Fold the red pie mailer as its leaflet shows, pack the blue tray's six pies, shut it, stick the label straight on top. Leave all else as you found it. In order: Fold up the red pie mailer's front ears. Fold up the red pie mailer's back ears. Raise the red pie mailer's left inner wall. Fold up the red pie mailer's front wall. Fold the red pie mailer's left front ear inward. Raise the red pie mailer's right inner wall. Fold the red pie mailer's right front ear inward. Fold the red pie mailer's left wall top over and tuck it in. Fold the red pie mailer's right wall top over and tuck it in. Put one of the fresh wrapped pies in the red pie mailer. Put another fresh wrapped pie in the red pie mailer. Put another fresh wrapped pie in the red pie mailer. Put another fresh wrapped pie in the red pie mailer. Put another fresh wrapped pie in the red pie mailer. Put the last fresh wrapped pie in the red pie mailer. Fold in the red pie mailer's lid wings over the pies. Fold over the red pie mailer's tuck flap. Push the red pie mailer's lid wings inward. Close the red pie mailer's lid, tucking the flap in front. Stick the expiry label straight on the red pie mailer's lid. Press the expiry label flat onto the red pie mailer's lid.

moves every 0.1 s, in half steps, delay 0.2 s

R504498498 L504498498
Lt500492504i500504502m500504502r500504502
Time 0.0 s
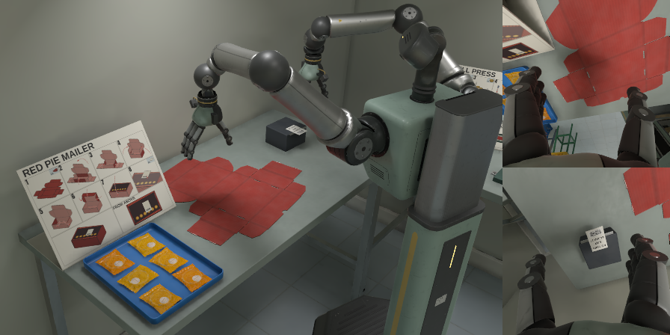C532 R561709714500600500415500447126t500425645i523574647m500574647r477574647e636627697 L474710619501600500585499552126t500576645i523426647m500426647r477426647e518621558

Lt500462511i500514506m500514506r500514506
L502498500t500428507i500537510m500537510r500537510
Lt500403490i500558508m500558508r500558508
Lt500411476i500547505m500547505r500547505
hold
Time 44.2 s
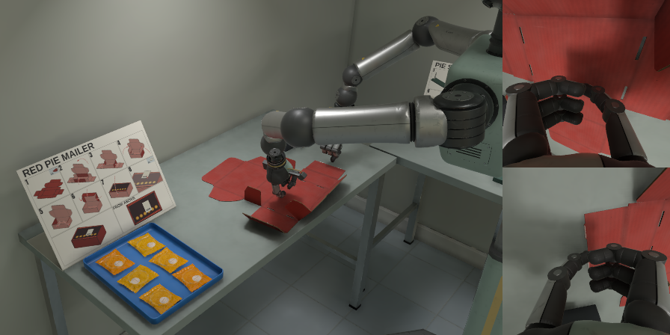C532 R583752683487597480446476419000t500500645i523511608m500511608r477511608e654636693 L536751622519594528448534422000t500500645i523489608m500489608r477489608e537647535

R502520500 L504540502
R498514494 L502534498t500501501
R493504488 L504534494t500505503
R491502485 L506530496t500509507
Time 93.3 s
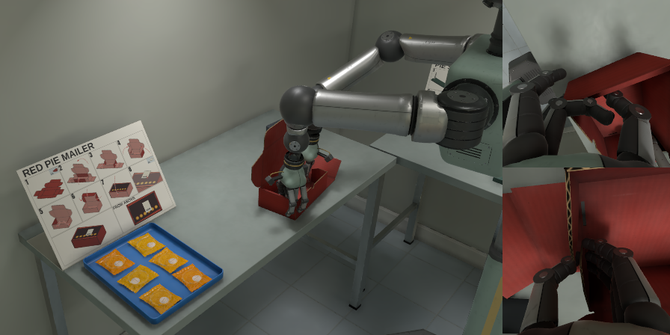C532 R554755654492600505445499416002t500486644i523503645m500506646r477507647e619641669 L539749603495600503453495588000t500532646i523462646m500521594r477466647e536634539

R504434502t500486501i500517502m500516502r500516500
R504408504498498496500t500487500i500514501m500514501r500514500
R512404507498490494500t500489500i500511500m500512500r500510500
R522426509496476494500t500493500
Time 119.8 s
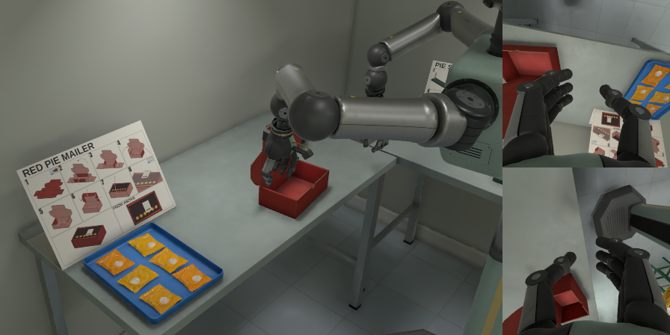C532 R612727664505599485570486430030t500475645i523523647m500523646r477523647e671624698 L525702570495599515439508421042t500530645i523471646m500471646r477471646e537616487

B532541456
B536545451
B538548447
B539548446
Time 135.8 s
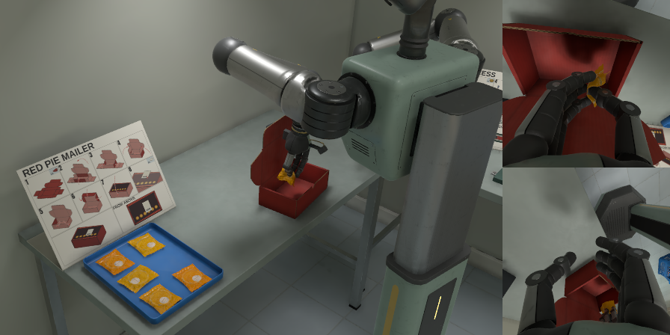C532 R597727665499599484540486410030t500475645i523523647m500523646r477523647e664624675 L542731623489599507445500416000t500513643i523505645m500495648r477504644e493623589

hold
hold
hold
hold
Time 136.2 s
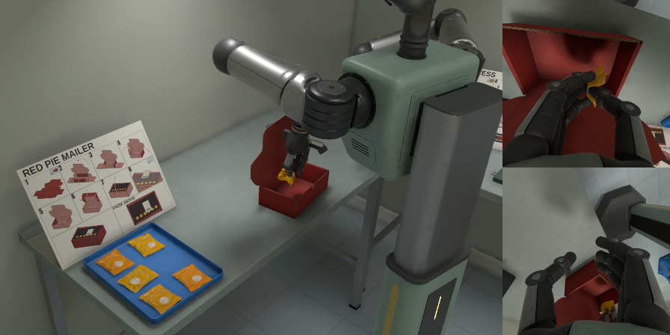C532 R597727665499599484540486410030t500475645i523523647m500523646r477523647e664624675 L542731623489599507445500416000t500513643i523505645m500495648r477504644e493623589

hold
hold
L494546500
Re498500502 L490590501e508560508
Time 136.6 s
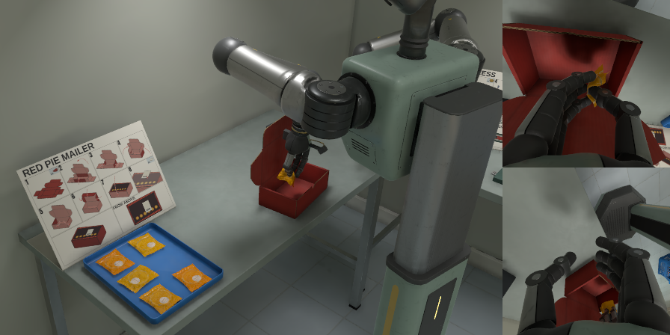C532 R597727665499599484540486410030t500475645i523523647m500523646r477523647e664624675 L542731623489599507445500416000t500513643i523505645m500495648r477504644e493623589

L490598501e510564507
L492580504500500500500e510554505
L494558500e508540502
L496538498
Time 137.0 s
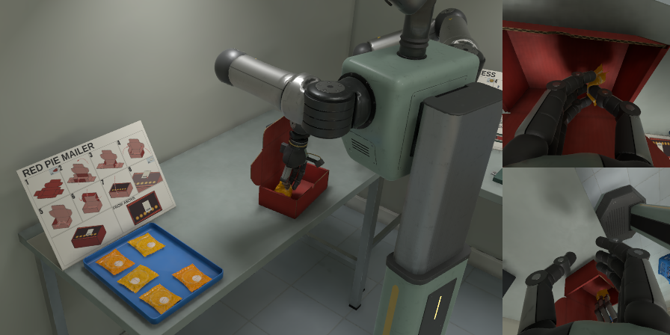C532 R597727665499599484540486410030t500475645i523523647m500523646r477523647e664624675 L541746624489599507445500416000t500513643i523505644m500495648r477504644e494633590

L498516498
L498506496
hold
hold
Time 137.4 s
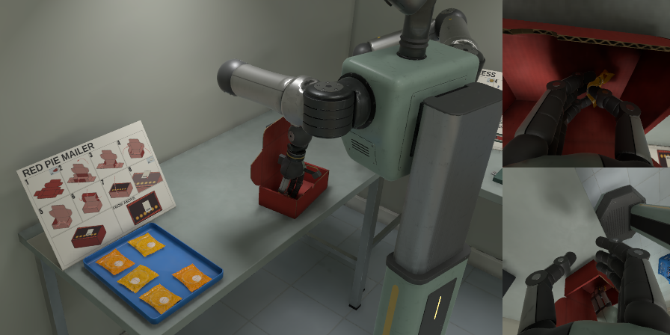C532 R597727665499599484540486410030t500475645i523523647m500523646r477523647e664624675 L540755625489599507445500416000t500513643i523505644m500495648r477504644e496639590

hold
Li500500499
Lt500501500i500491502m500500498r500492502
Lt500511502i500482502m500488499r500477503
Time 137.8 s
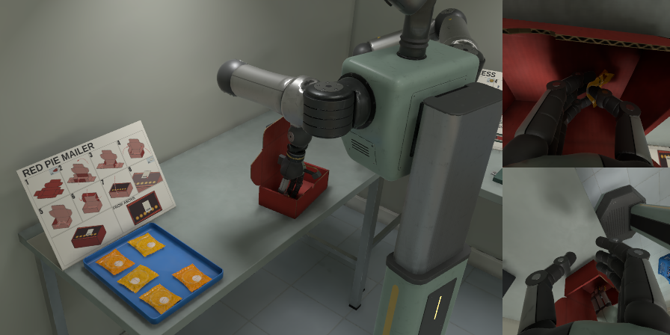C532 R597727665499599484540486410030t500475645i523523647m500523646r477523647e664624675 L540755625489599507445500416000t500513643i523505644m500495648r477504644e496639590

Lt500517502i500470502m500482498r500474502
Lt500519502r500472500
Lt500516502i500481501m500483500r500483500
Lt500512501i500490500m500490500
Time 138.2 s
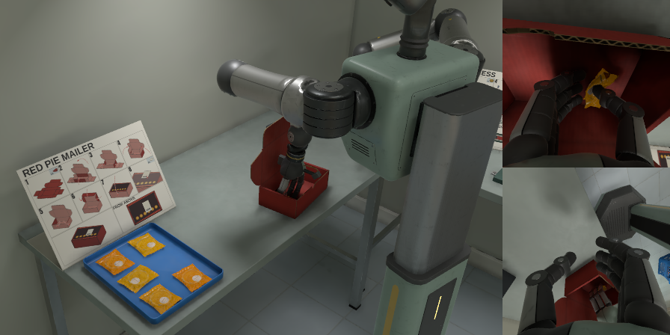C532 R597727665499599484540486410030t500475645i523523647m500523646r477523647e664624675 L540755625489599507445500416021t500522644i523485646m500484647r477484647e496639590

Lt500509500
hold
Lt500502500
L500498498t500497500
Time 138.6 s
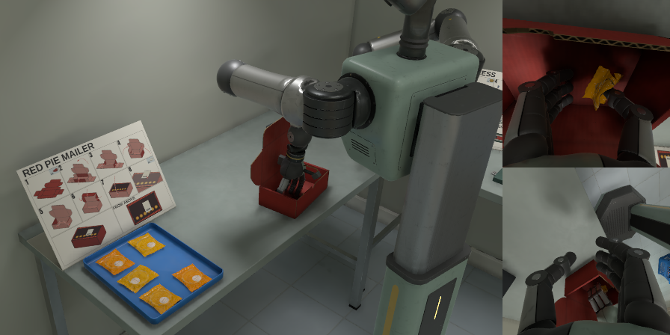C532 R597727665499599484540486410030t500475645i523523647m500523646r477523647e664624675 L540755625489599507445500416046t500536645i523471647m500472647r477472647e496639590

L500490498t500494500
L502482496
L502472496
L502462496
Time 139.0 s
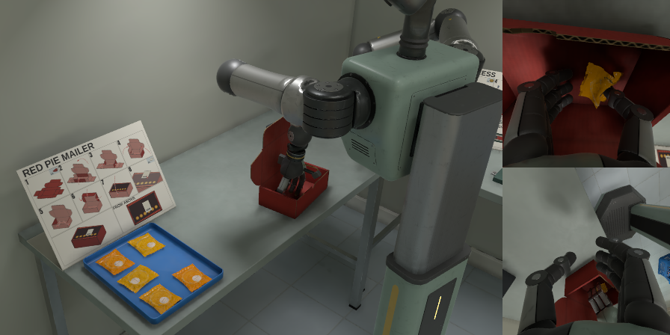C532 R597727665499599484540486410030t500475645i523523647m500523646r477523647e664624675 L540754625489599507445500416045t500534645i523471647m500471647r477471647e495639590

L504444494
L506432494t500499500
L506438494e498456500
L504450494
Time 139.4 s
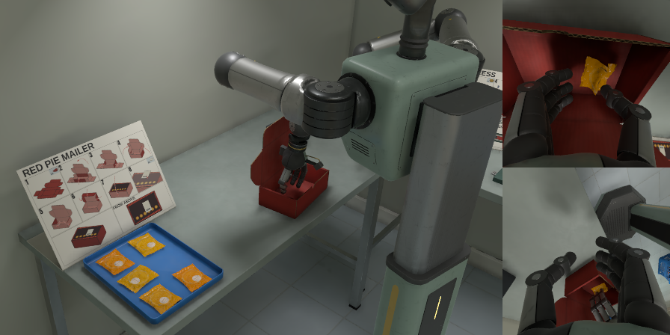C532 R597727665499599484540486410030t500475645i523523647m500523646r477523647e664624675 L541746624489599507445500416043t500532645i523471647m500471647r477471647e494634589

L504472496
hold
hold
hold
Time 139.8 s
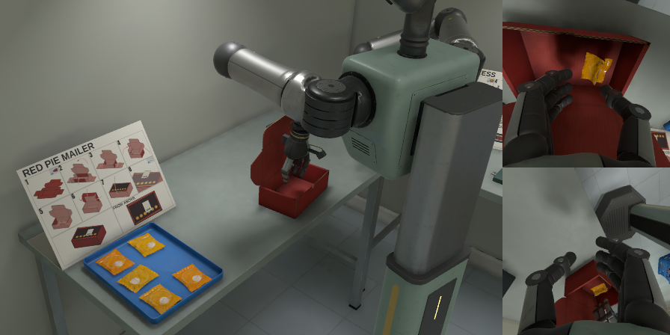C532 R597727665499599484540486410030t500475645i523523647m500523646r477523647e664624676 L542735624489599507445500416042t500531645i523471647m500471647r477471647e493626589

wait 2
L498500496
hold
L498500496
hold
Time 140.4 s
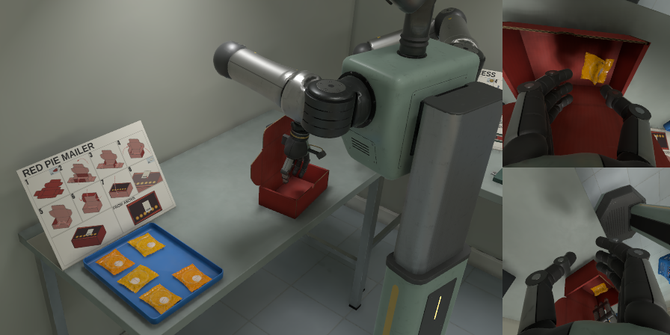C532 R597727665499599484540486410030t500475645i523523647m500523646r477523647e664624676 L542736623489599507445500416042t500531645i523471647m500471647r477471647e493626589

hold
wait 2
L489484479500494496500
L476472459500488492500
L458478431501480488500
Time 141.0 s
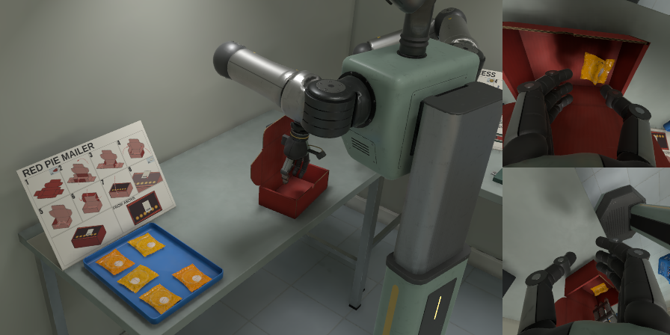C532 R597727665499599484540486410030t500475645i523523647m500523646r477523647e664624676 L542735623489599507446500416042t500531645i523471647m500471647r477471647e493626589

L447492409501474486500e419498407
L440500396499470486500e418502389
L438504396497468486500e427506382
L438504400495470490500
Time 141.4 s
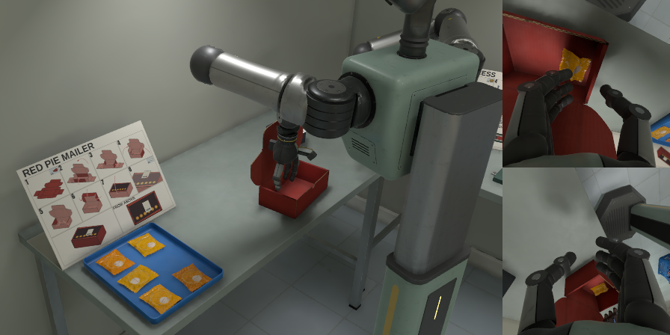C532 R597727665499599484540486410030t500475645i523523647m500523646r477523647e664624676 L532732607497600506460504408042t500531645i523471647m500471647r477471647e480625575

L434506400492470492500
L431508404490470493500
L429504408488470495500
L427504410488470495500
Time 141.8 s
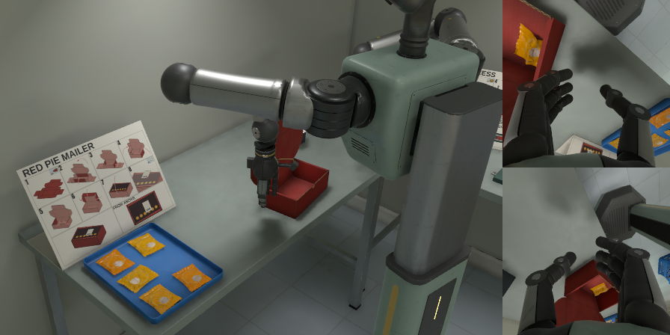C532 R597727665499599484540486410030t500475645i523523647m500523646r477523647e664624676 L518733586504600502483503402042t500531645i523471647m500471647r477471647e465626547

L427506410488468497500e494518367
L427506410490462497500e505516372
L427508408492460500500
L425510408496458502500
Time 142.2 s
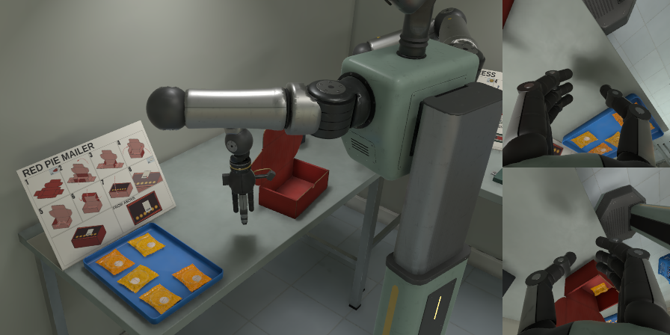C532 R596727665499599484540486410030t500475645i523523647m500523646r477523647e664624676 L504734569507600496503496400042t500531645i523471647m500471647r477471647e462628517

L425512408498456504500
L427516408500456506500
L431516408500458508500
L435512410501456512500
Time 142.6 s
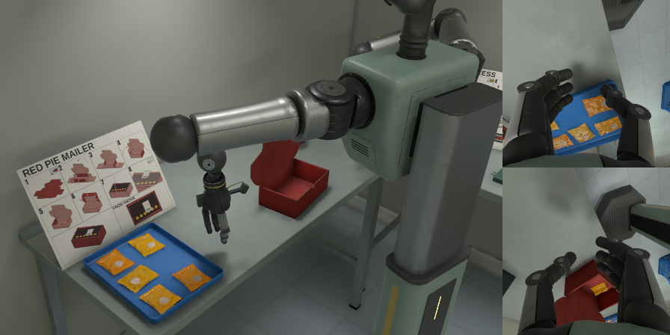C532 R596727665499599484540486410030t500475645i523523647m500523646r477523647e664624676 L485737546508600495538492408042t500531645i523471647m500471647r477471647e468631488

L441512414505458514500
L461520438505470510500
L480530463502484506500
L493522486500492504500
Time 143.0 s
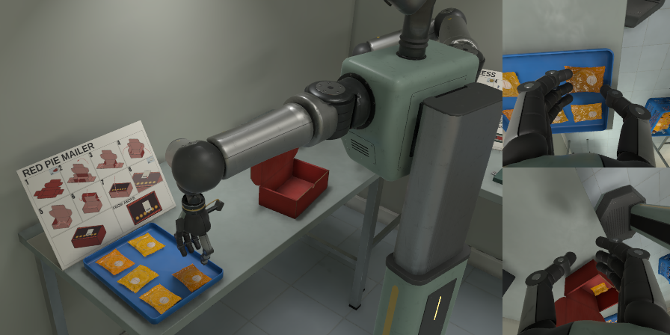C532 R596727665499599484540486410030t500475645i523523647m500523646r477523647e664624676 L471741528502600499565499424042t500531645i523471647m500471647r477471647e482633466

hold
hold
hold
hold
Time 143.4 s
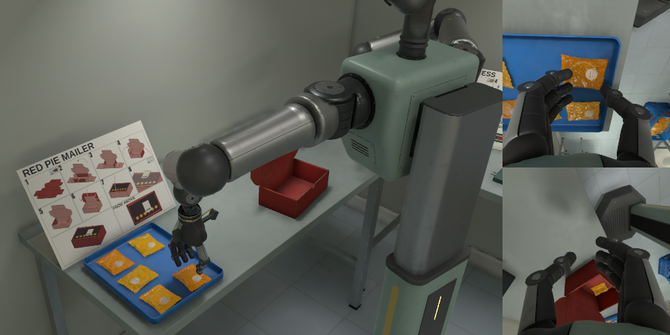C532 R596727665499599484540486410030t500475645i523523647m500523646r477523647e664624676 L469744525500600500569500428042t500531645i523471647m500471647r477471647e484634463

hold
L504498502
L504498504
hold
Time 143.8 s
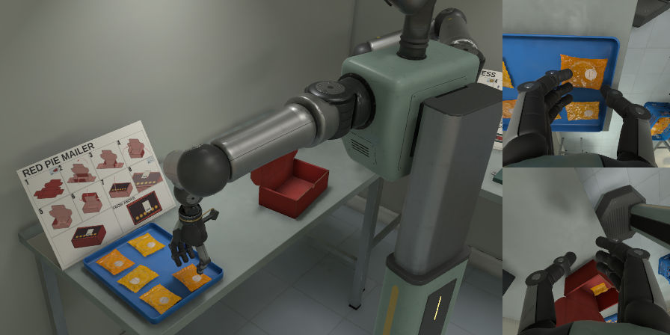C532 R596727665499599484540486410030t500475645i523523647m500523646r477523647e664624676 L469744525500600500569500428042t500531645i523471647m500471647r477471647e484634463

hold
hold
L500526500
L496552502
L496550502
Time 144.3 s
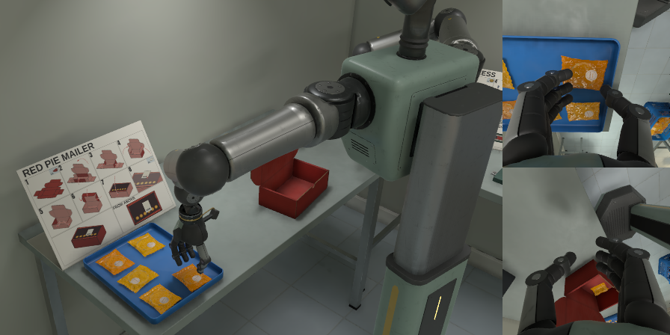C532 R596727665499599484540486410030t500475645i523523647m500523646r477523647e664624676 L470744526500600500569500428042t500531645i523471647m500471647r477471647e484634464

L498536500
L502524498
L502514498
L504508496
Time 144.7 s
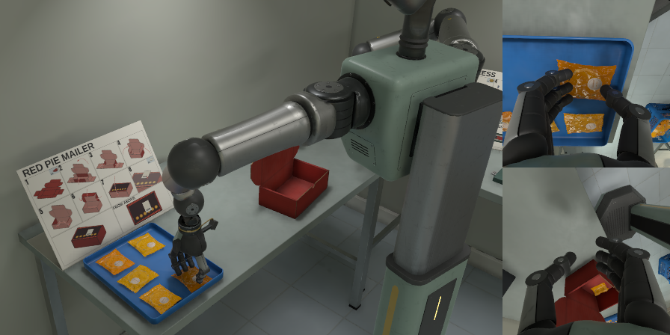C532 R596727665499599484540486410030t500475645i523523647m500523646r477523647e664624676 L469754526500600500569500428042t500531645i523471647m500471647r477471647e479634469

hold
L502508498
Lr500498500
Lr500497501
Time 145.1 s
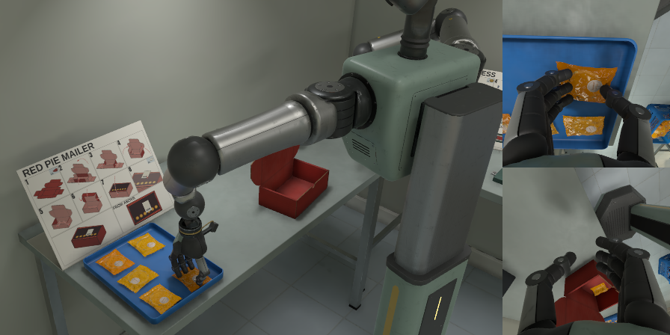C532 R597727665499599484540486410030t500475645i523523647m500523646r477523647e664624676 L469755526499600500569500428042t500531645i523471646m500471646r477472646e479634470

Lr500499501
L502506498t500496500i500504500m500504500r500504500
L502504498
L502502498m500504500r500504500
Lt500495500i500504500m500504500r500504500
L502500498i500504500m500504500r500504500
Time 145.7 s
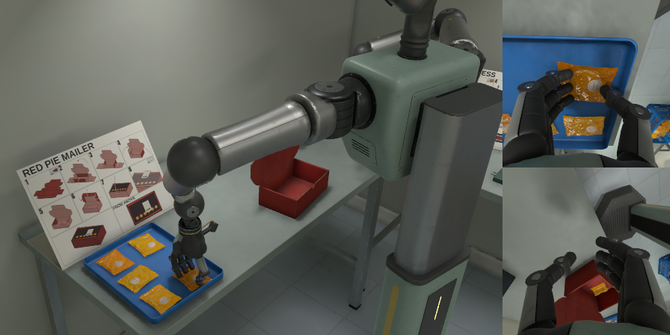C532 R597727665499599484540486410030t500475645i523523647m500523646r477523647e664624676 L469755526499600500569500428041t500531645i523472646m500472646r477474646e479634470

Lt500501500i500504500m500504500r500504500
Li500504500m500504500r500504500
L502502498i500504500m500505500r500504500
Li500504500r500504500
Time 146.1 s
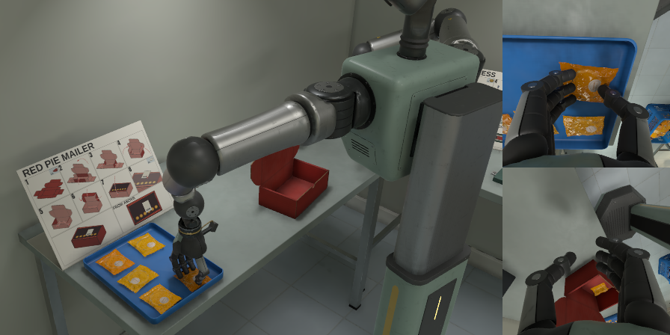C532 R596727665499599484540486410030t500475645i523523647m500523646r477523647e664624676 L469755526500600500569500428034t500528645i523476646m500476646r477478646e479634470

Li500504500m500505500r500504500
L504500496500500500500i500504500m500505500r500504500
Li500505500m500505500r500505500
L504502496i500505500m500505500r500505500
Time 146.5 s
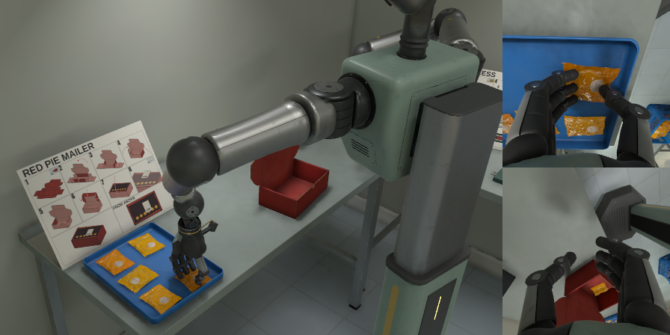C532 R596727665499599484540486410030t500475645i523523647m500523646r477523647e664624676 L469755527499600500569500427032t500529645i523480646m500479647r477481646e479634470

Li500505500m500505500r500505500
Li500505500m500505500r500505500
Li500505500m500506500r500505500
Li500505500m500506500r500505500
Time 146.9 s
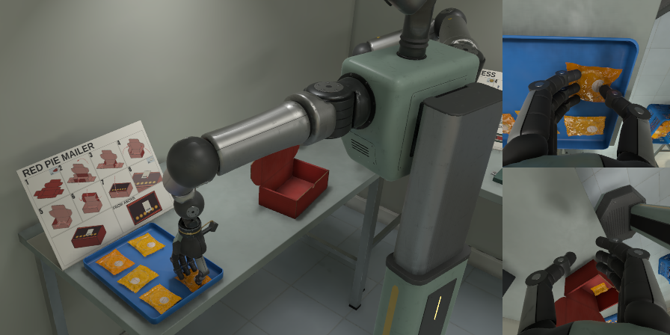C532 R596727665499599484540486410030t500475645i523523647m500523646r477523647e664624676 L469755526499600500569501427029t500530645i523484647m500483647r477485647e479634470

Li500506500m500506500r500505500
Li500506500m500506500r500506500
L504502494i500506499m500507499r500506499
Li500506499m500507499r500506499
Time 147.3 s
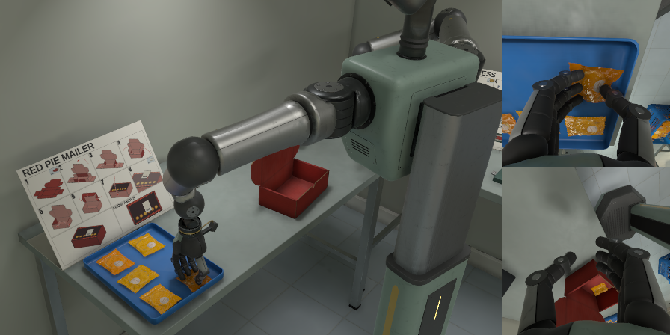C532 R596727665499599484540486410030t500475645i523523647m500523646r477523647e664624676 L469755527499600500569501427026t500530645i523488647m500487647r477489647e479634470

L504500496i500506499m500507499r500506499
Li500505500r500505500
L502502498i500505500m500505500r500505500
Lt500499500i500501500m500501500r500500499
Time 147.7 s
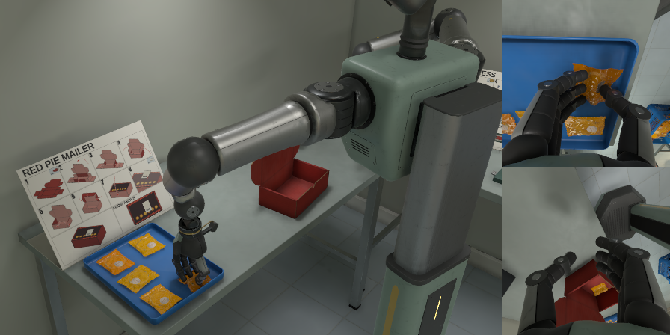C532 R596727665499599484540486410030t500475645i523523647m500523646r477523647e664624676 L469755526499600500569501427019t500530645i523494647m500494647r477495646e479634470

Lt500494499i500502499m500503499r500501499
Lt500490498i500504498m500504498r500503498
Lt500488497i500505497m500505497r500504498
L502500498m500505498r500504499
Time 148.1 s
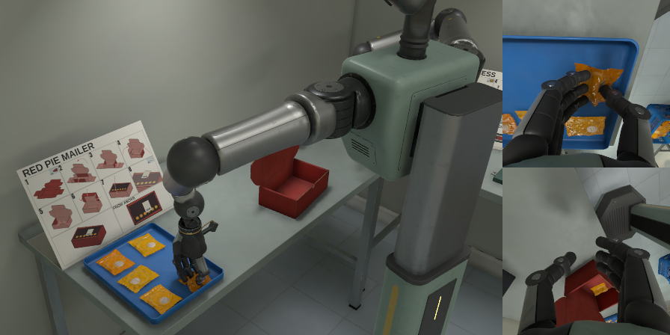C532 R596727665499599484540486410030t500475645i523523647m500523646r477523647e664624676 L469755526500600500569500427016t500530645i523497647m500496647r477498646e479634470

Lt500492498m500504498r500504499
Li500503500m500504499
Li500503500m500504499
Lr500502500
